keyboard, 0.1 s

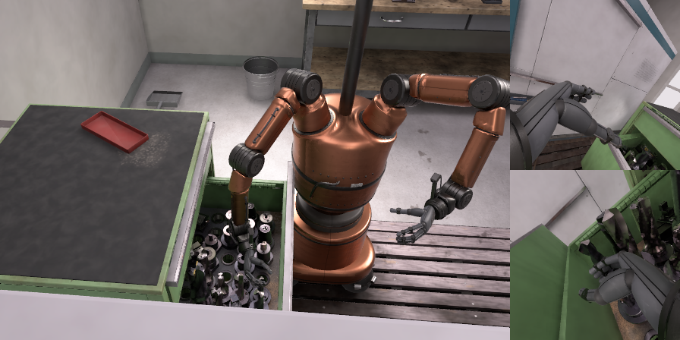R 32 1324 803, 83 14 -54, -56 29 -78, 31, tips 13 18 104, 17 60 105, 4 62 105, -10 61 102. L 394 944 745, -98 19 5, 7 10 99, 81, tips 13 10 103, 18 -89 104, 3 -89 105, -11 -90 102. Camera 1488, 0 70 71, 100 0 0

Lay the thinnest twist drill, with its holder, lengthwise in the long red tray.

R> f10 s1 x17 thumb 1 11 -4 index 0 -6 -2 middle 0 -3 -2
